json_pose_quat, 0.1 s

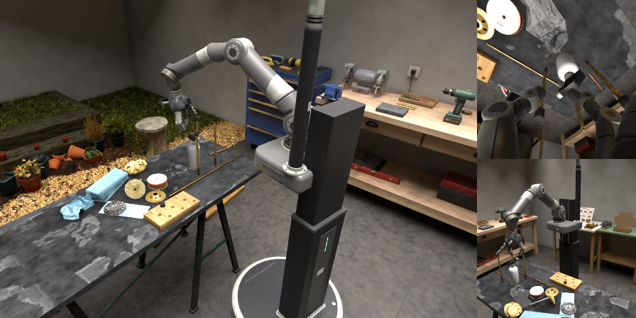R 681 180 280, -8 -14 -99, 70 -72 5, 36, tips 0 -31 176, 30 125 157, 0 29 178, -30 121 160. Base. Camera -718 991 1024, 66 -56 -51, -64 -77 3
{"arm": {"position": [0.681, 0.180, 0.280], "rotation": [0.053, 0.924, 0.372, -0.062], "gripper": 0.036, "thumb": [0.000, -0.031, 0.176], "index": [0.030, 0.125, 0.157], "middle": [0.000, 0.029, 0.178], "ring": [-0.030, 0.121, 0.160]}, "base": [0.000, 0.000, 0.000]}

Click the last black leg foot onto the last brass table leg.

{"arm": {"position": [0.649, 0.220, 0.259], "rotation": [0.051, 0.931, 0.357, -0.064], "middle": [0.000, 0.028, 0.178], "ring": [-0.030, 0.124, 0.157]}}
